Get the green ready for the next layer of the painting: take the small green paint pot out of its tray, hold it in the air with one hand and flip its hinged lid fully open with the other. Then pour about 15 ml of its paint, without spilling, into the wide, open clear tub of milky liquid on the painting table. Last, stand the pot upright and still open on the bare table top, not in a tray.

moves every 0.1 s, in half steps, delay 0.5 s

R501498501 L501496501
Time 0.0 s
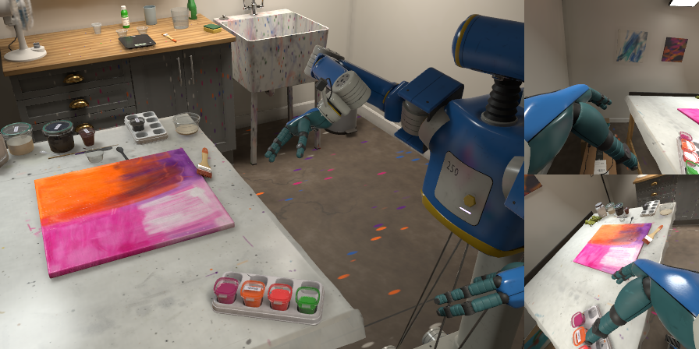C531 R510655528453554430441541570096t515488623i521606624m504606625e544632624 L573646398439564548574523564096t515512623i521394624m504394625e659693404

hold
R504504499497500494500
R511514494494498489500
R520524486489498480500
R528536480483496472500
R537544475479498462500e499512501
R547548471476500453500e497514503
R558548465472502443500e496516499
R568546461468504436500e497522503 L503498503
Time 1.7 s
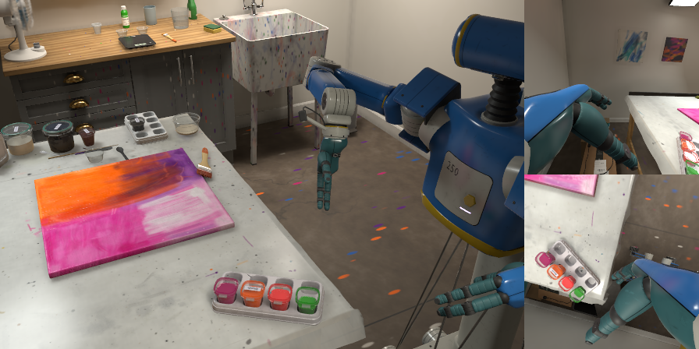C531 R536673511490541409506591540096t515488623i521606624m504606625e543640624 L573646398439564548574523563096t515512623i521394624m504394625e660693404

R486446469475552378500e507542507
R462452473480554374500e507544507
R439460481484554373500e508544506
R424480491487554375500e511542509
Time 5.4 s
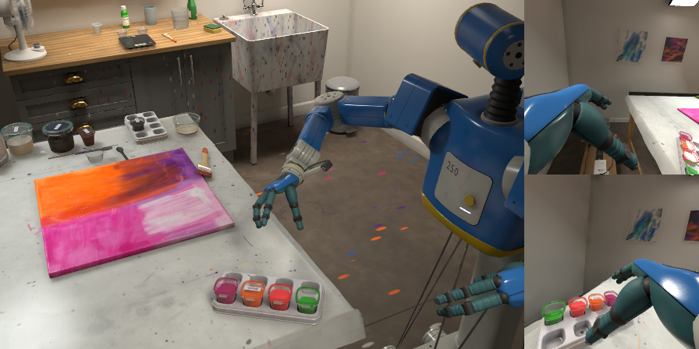C531 R508692507504567426420457457096t515488623i521606624m504606625e553672632 L573646398439564548574523563096t515512623i521394624m504394625e660693404

hold
hold
Li498500500m500512501
Li496500500m500543488
Li495500500m501558464
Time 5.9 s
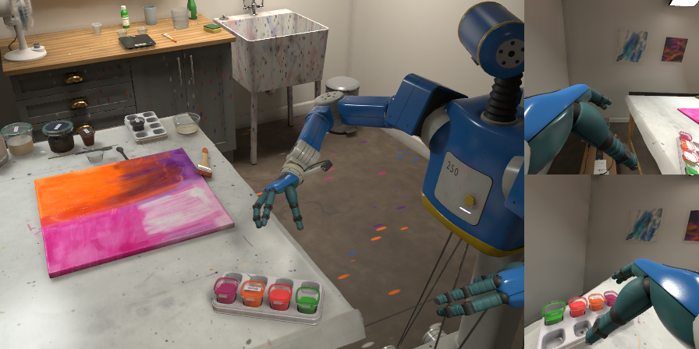C531 R508692507504567426420457457096t515488623i521606624m504606625e553672632 L573646398439564548574523563096t515512623i521394624m504394625e660693404

Lm502542455
Li498500500m502518467
hold
Lm500502493
Lm500501495
L500500504500498500500t500498501i500503501
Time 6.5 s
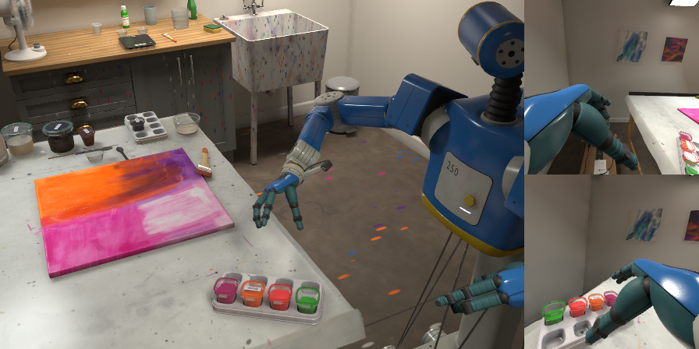C531 R508692507504567426420457457096t515488623i521606624m504606625e553672632 L573646398439564548574523563076t515512623i517395624m505447601e660693404

L497508510502496500500t500492502i500508502m500500497
L490520521504490500500t500497501i500503501m500500499
L483534532504484498500
L473546540506478498500t500499500i499500500m500500501
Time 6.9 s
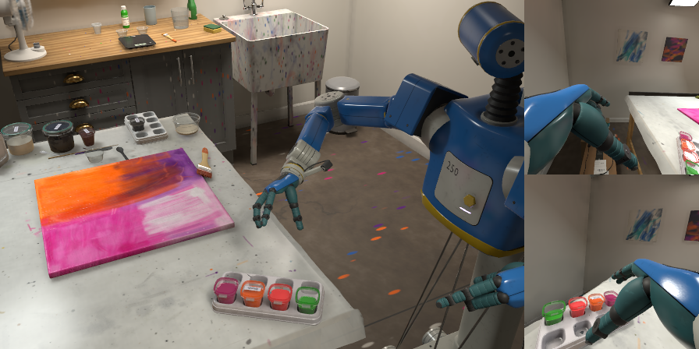C531 R508692507504567426420457457096t515488623i521606624m504606625e553672632 L573646398439564548574523563072t515512623i516395624m506456577e660693404

L462558545508474495500
L451564544510472495500i500503501
L439568543510470495500t500490502i501511502m500500498
L433570542510470497500t500497501i500503501m500500499
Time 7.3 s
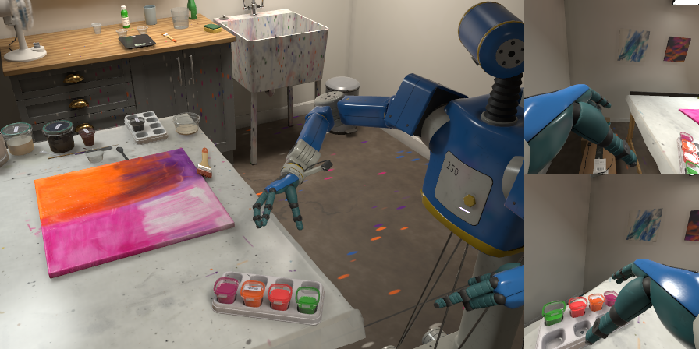C531 R508692507504567426420457457096t515488623i521606624m504606625e553672632 L572649401437563546571521567065t515508624i516399625m506456573e661696406

L429570544510470497500t500486502i500512502m500500498
L432572550510472497500t500501499i500498499m500500501
L437572559508474495500i500497498
L443574569508476497500t500505498i500494498
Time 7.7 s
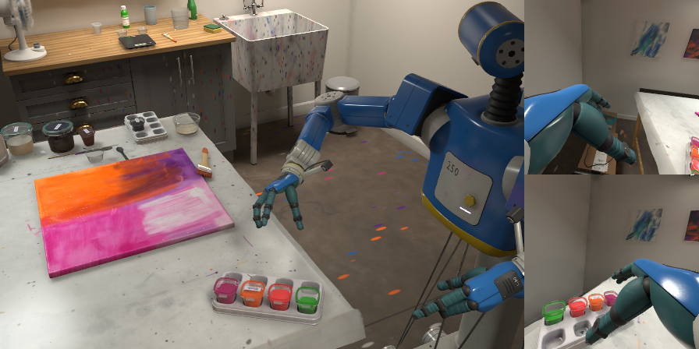C531 R508692507504567426420457457096t515488623i521606624m504606625e553672632 L563661409432563537558515580062t515506625i515401626m506456574e660702410

L452572574508476499500t500502499
L463572581508478501500t500491501i500509501m500500499
L475570584506482505500t500497500i500503500m500500501
L485572588507486511500t500491501i500509501m500500498
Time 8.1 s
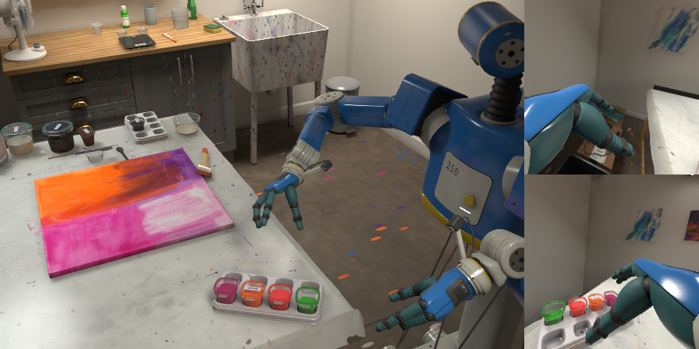C531 R508692507504567426420457457096t515488623i521606624m504606625e553672632 L550674416427563529543508590048t516496626i515410628m506456573e653707413

L493570587507492517500t500501500i500498500m500500501e528548572
L499564582508496523500t500496500i500504500m500500498e544540567
L502556576506498528500t500503499i500496499m500500501e553534564
L501546564506500528500t500495500i500504500m500500499e551526558
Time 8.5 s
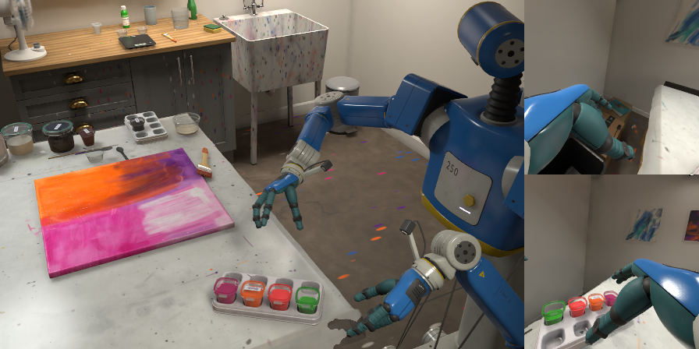C531 R507692507504567426420457457096t515488623i521606624m504606625e553672632 L539691433424562520526502596049t516497625i515409626m506456574e642718426

L500536554506500526500t499505499i500496499m500500501e542518549
L499526542504500522500m500500501
L502514530503500516500
L505504516i500498500
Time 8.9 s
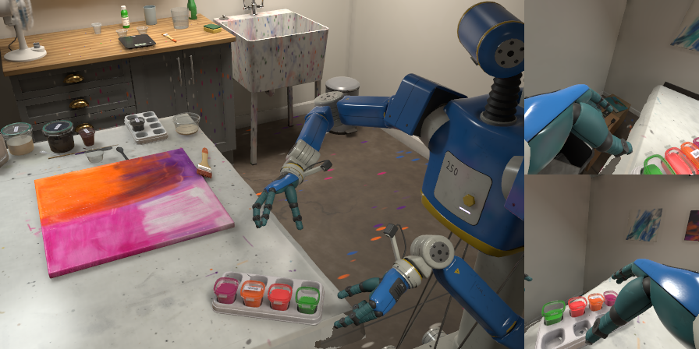C531 R507692508504567426420457457096t515488623i521606624m504606625e553672632 L537705450415550518521500598044t516494625i515413626m506456573e649727441

L504500506502502504500
hold
L502498498
hold
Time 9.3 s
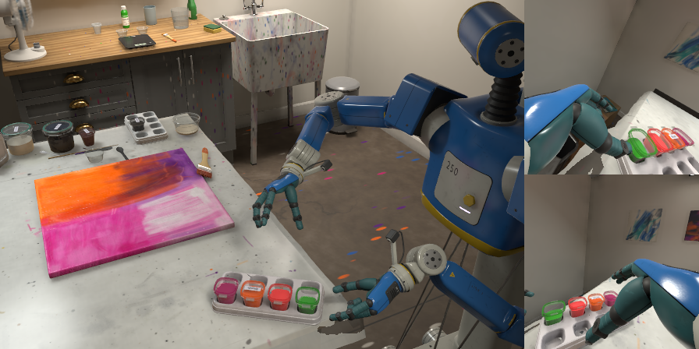C531 R507692508504567426420457457096t515488623i521606624m504606625e553672632 L536711460409537519520500598049t515497625i515410626m506457574e655729448

hold
hold
L504496498
L504494498
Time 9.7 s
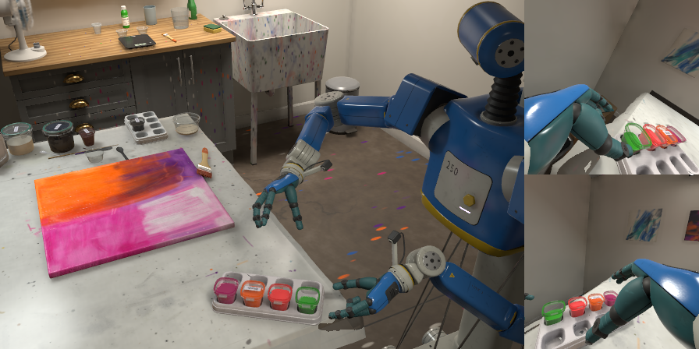C531 R507692508504567426420457457096t515488623i521606624m504606625e553672632 L536712462408533520521500598052t515499624i515408626m506457574e657730450

L504496498
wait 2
L496502504500498502500t500496500i500504500
L491510509500498504500t500494500
L479518516501500508500i500504500
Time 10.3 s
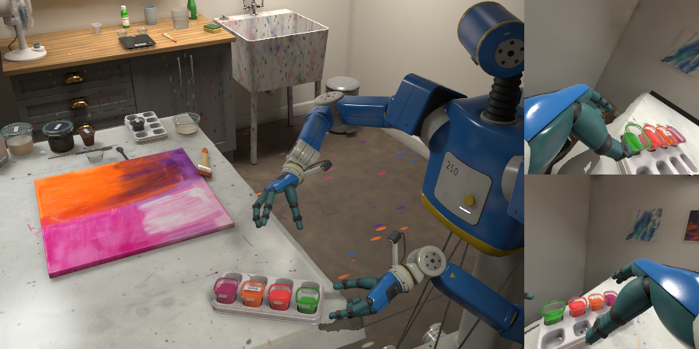C531 R507692508504567426420457457096t515488623i521606624m504606625e553672632 L537711462408533520521500598052t515499624i515408626m506457574e657730449

L470526521501500510500t501495500i500504500
L464524521501500510500i500504500
L461520517t500496500i500503500e469504517
L465514511t501486499i501513499m500500498e467502509
L468512507t500496500i500504500m501500500e468502507
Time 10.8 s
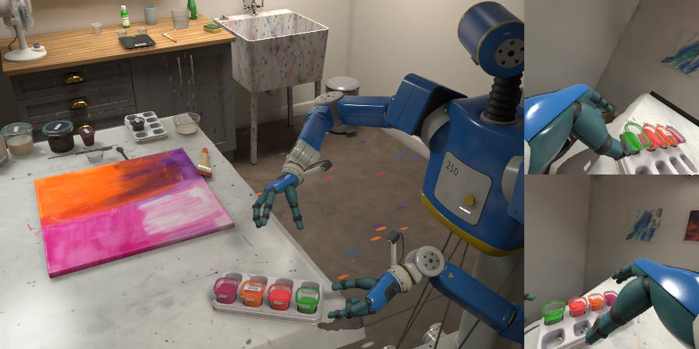C531 R507692508504567426420457457096t515488623i521606624m504606625e553672632 L535713463407531519520500598046t515494624i515411626m506457574e656731452

L476508504502500502500t500503500i500498500m500500501e474500506
L484504503e482500503
hold
hold
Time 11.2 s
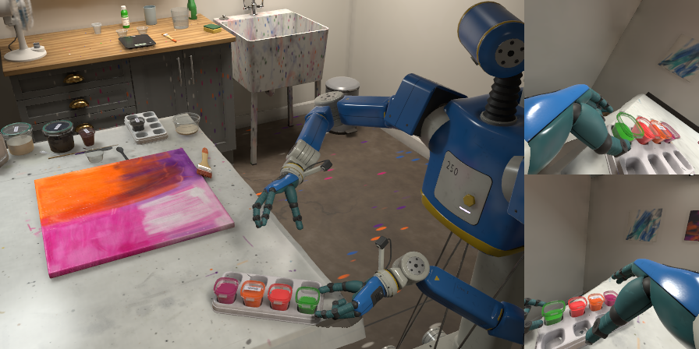C531 R507692508504567426420457457096t515488623i521606624m504606625e553672632 L528717467405526519520501598040t515491624i515415626m506457574e653732455

hold
Lt500487500i500512500
hold
Lt500488500i500512500
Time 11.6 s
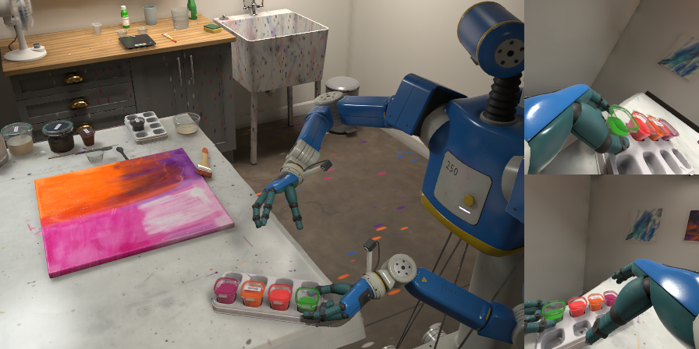C531 R507692508504567426420457457096t515488623i521606624m504606625e553672632 L522719468405526519520500598037t515489624i515417625m506457574e648732456

Lt500501500i500503500
Lt501489498i502514497m500500498
Lt502475493i503527492m500500497
Lt503464488i504534487m500500497
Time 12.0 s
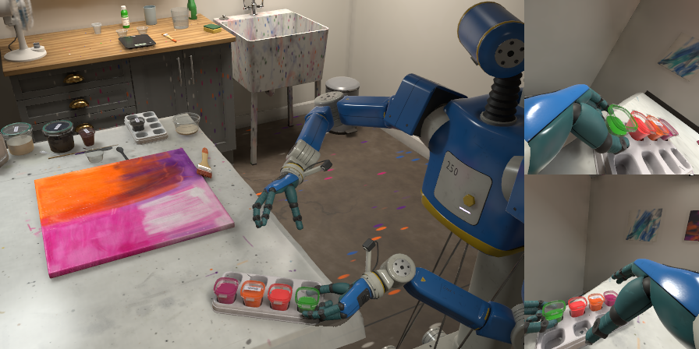C531 R507692508504567426420457457096t515488623i521606624m504606625e553672632 L522719468405526519520500598026t515481624i515425626m506457575e648732456

Lm500500497
Lt503464487i506536486m500500497
Lm500500497
Lm500500497
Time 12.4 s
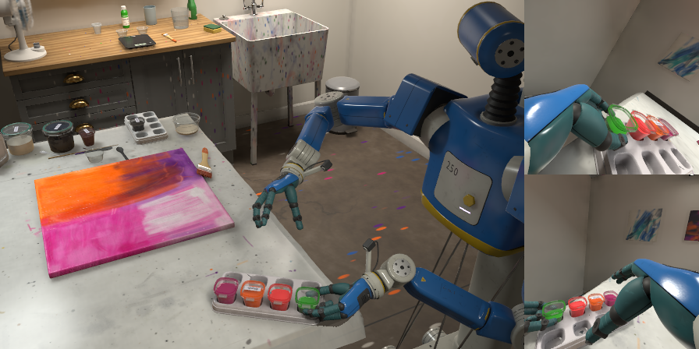C531 R507692508504567426420457457096t515488623i521606624m504606625e553672632 L522719468405526519520500598024t515481624i516428625m506456573e648732456

hold
Lm500500497
L502496498
R504490496496500500500 L502492498m500500497
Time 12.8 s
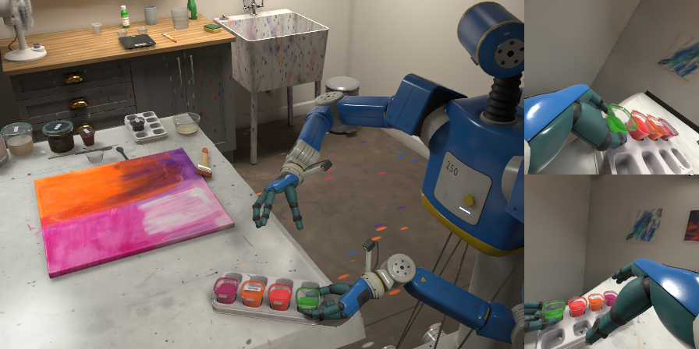C531 R507692508504567426420457457096t515488623i521606624m504606625e553672632 L522719468405526519520500598022t516479624i514428625m506456569e648732456

R503484490492498503500 L502486498
R504472480488496505500 L502478500
R502462472482494505500 L502468500t502464488m500499499
R503452462476490506500 L502454498
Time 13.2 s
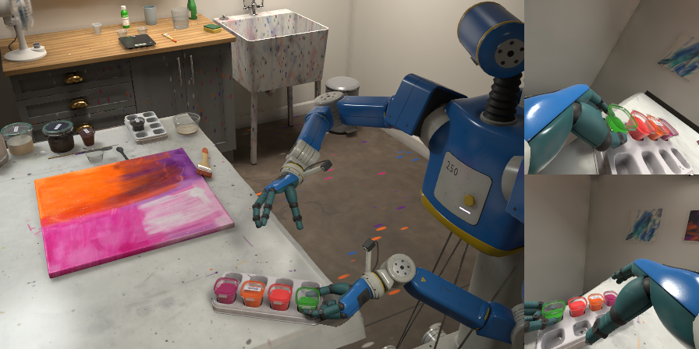C531 R507692508504567426420457457096t515488623i521606624m504606625e553672632 L522719468405526519520500598022t516479624i514428625m506456565e648732456

R503448458475490508500 L498442498e471496492
R504446455473490508500 L494430497500502500500e461492487
R502444456471490508500 L488424495500506500500e452488482
R502452454475492508500 L479418492500510500500e446482472
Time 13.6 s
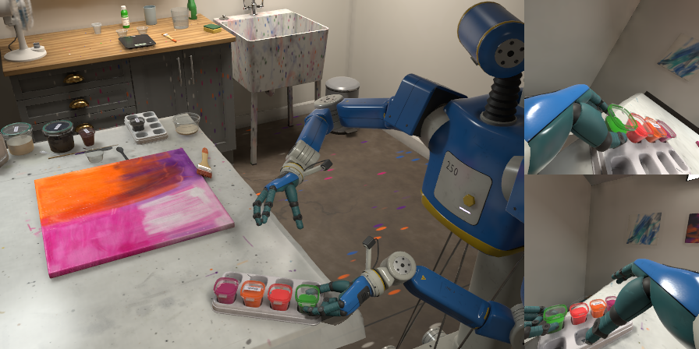C531 R508687504504561421422452459096t515488623i521606624m504606625e552675630 L522716468405526520520500598023t515479624i514428625m506456563e646732456

R500458450479494508500 L473414488500516500500e439476461
R497472444484494505500 L471420486500518500500e440472457
R495484442488496503500 L473434488500518500500e448474458
R495494444 L479450492500514500500
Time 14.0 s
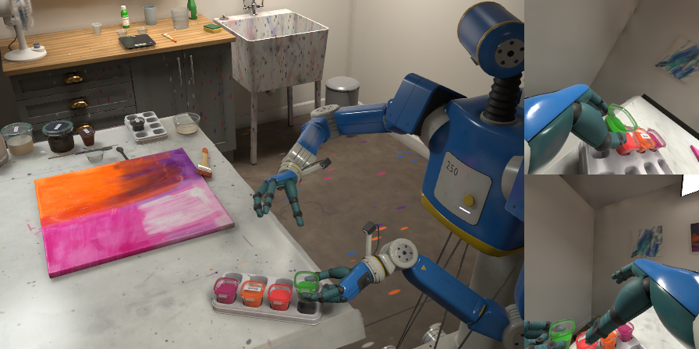C531 R508676495508545411428441463096t515488623i521606624m504606625e549682624 L521703468406526521522500598023t515480624i514428625m506455563e640731454

R496500450 L488466495500510500500
R497500464 L496482496
R500500478
R501498490
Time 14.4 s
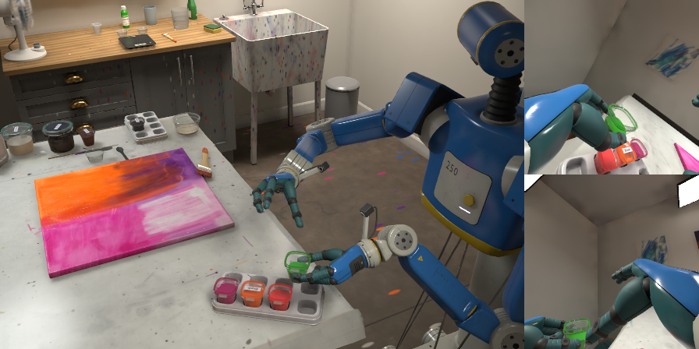C531 R507670485510535407432434468096t515488623i521606624m504606625e545688613 L515688466409526531533500595023t514480624i514428625m506455563e628726447

hold
hold
hold
hold
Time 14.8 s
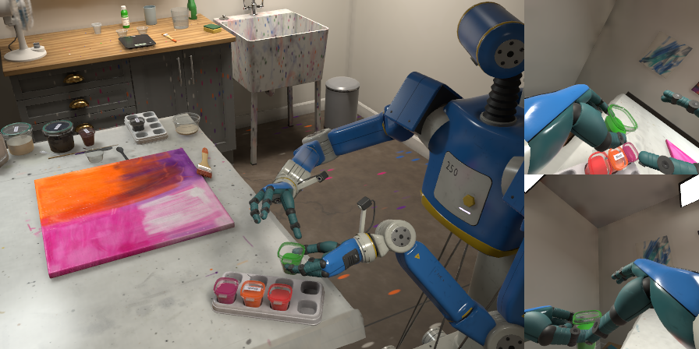C531 R505671477510534407432434469096t515488623i521606624m504606625e542692605 L513684465410526536537500593023t514480624i514428625m506455563e625723444

hold
R506496502
hold
hold
R504496500
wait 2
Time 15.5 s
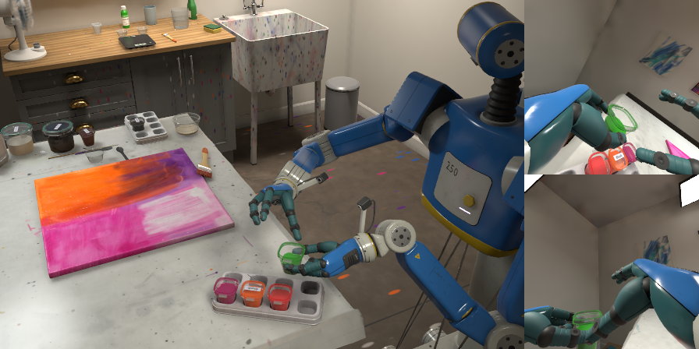C531 R505671476510534407432434469096t515488623i521606624m504606625e542692604 L513684465410526535537500593023t514480624i514428625m506455563e625724444

R499498492
R495498482500498500500
R490498475
R488498471500498502500
R492498477
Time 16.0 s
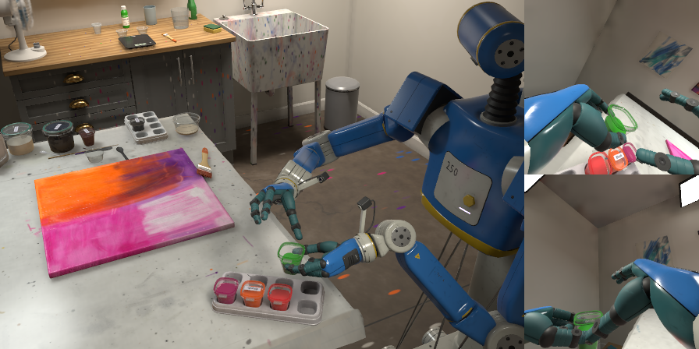C531 R506670476510534407432434469096t515488623i521606624m504606625e543692605 L513684465410526535537500593023t514480624i514428625m506455563e625724444

R497494484 L504496500
R499492492
R502490496
R502486498
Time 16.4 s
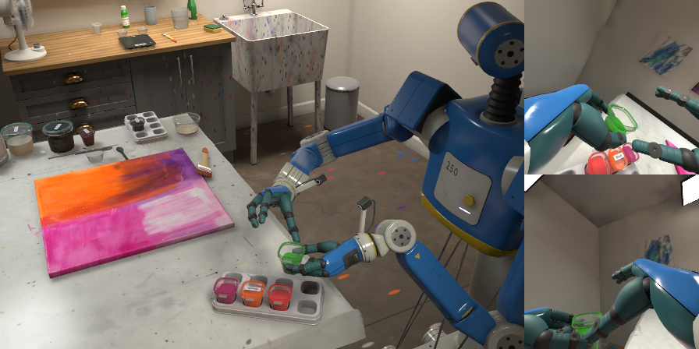C531 R504671473511534407432434468096t515488623i521606624m504606625e541691602 L513684465410526535537500593023t514480624i514428625m506455563e625724444

R502482498
R502476494t501503501
R499470488
R496464478t500501500
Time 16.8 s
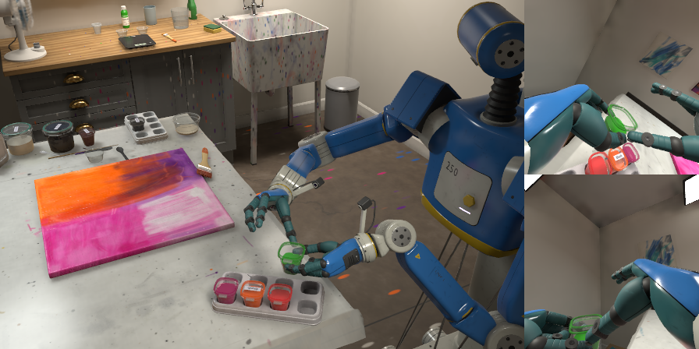C531 R503670470511534407433433468096t515487623i521606624m504606625e539690599 L513684465410526535537500593023t515479624i514428625m506455563e625724444

R492458471
R489456461
R484458455 Lt502464487
R484468449
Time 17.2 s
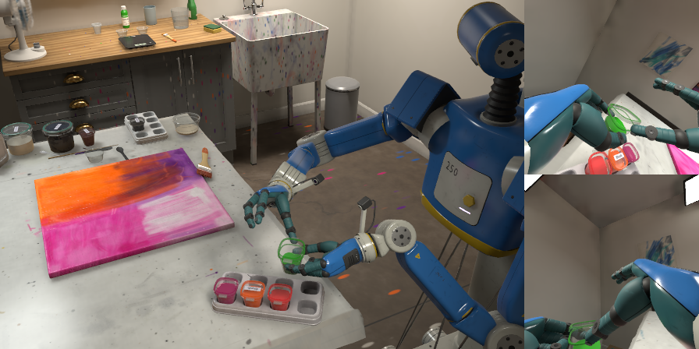C531 R503667469511534407433433468096t515488623i521606624m504606625e538689598 L513684465410526535537500593023t515479624i514428625m506455563e625724444

R482480447
R481496445
R482506447
R484522449
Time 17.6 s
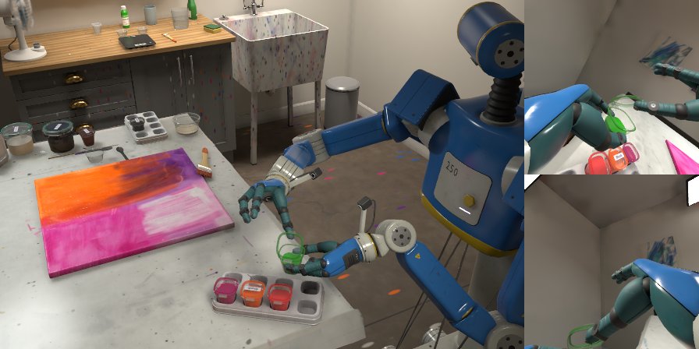C531 R500659463511534407433433468096t515488623i521606624m504606625e534685592 L513684465410526535537500593023t515479624i514428625m506455563e625724444

R486530457
R491534469
R494530480
R499524490
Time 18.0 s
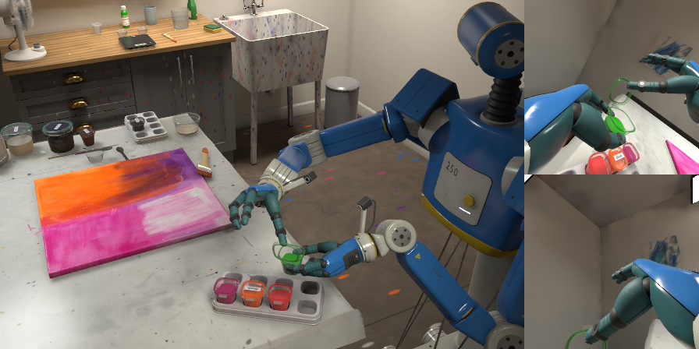C531 R496657452511534407433433467096t515488623i521606624m504606625e530680582 L513684465410526535537500593023t513479624i514428625m506455563e625724444

R500514496
R502506498
hold
hold
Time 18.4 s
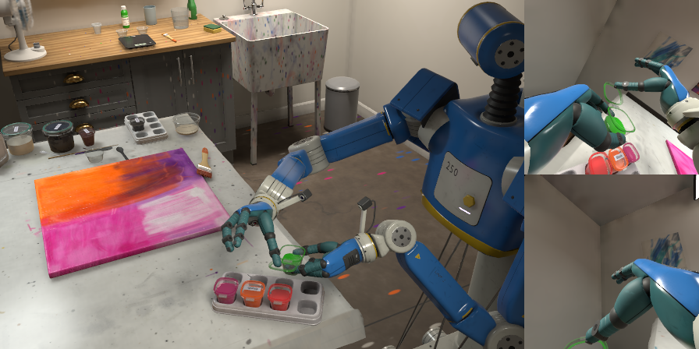C531 R493664444511534407433433468096t515488623i521606624m504606625e531682572 L513684465410526535537500593023t513479624i514428625m506455563e625724444

hold
Rt498499500
hold
Rt498498499
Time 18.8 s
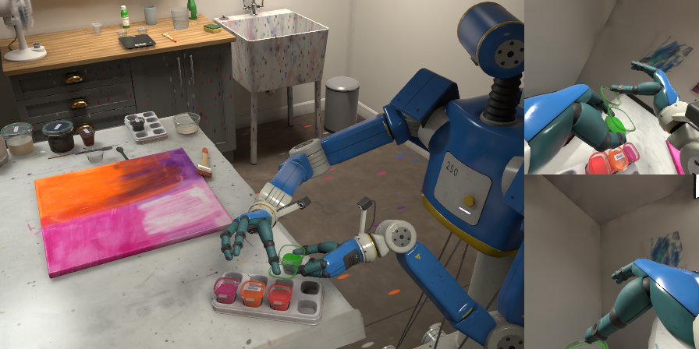C531 R493666443511534407433433468096t516489623i521606624m504606625e531683571 L513684465410526535537499593023t514479624i514428625m506455563e625724444

R502494506
R501488512
R498480528502502500500t496498499
R496474546504504498500t496499499
R493472567504506498500t500500501
